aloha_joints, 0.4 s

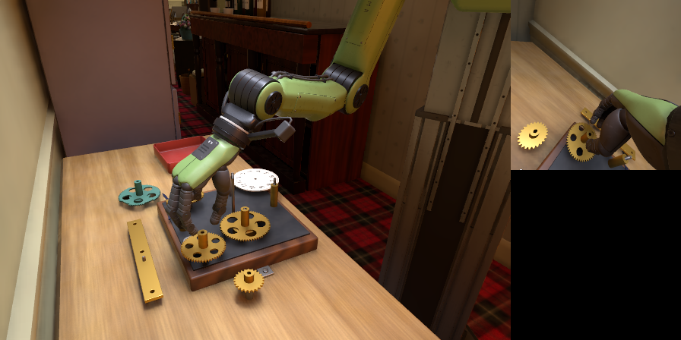R joints 11 10 93 -65 16, 558 -244 106, 5 -1 -100, 97 -24 5, 28, tips 15 25 124, 24 68 125, 6 68 125, -10 40 66. Torso joints 818. Base. Camera 848 125 430, -67 -59 -44, -66 75 1
[0.187, 0.175, 1.621, -1.135, 0.272, 0.29, 0.015, 0.025, 0.124, 0.024, 0.068, 0.125, 0.006, 0.068, 0.125, -0.010, 0.040, 0.066, 0.818, 0.000, 0.000, 0.000]

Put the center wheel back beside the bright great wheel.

[0.185, 0.176, 1.612, -1.123, 0.273, 0.29, 0.015, 0.025, 0.124, 0.024, 0.068, 0.125, 0.006, 0.069, 0.125, -0.010, 0.041, 0.065, 0.818, 0.000, 0.000, 0.000]
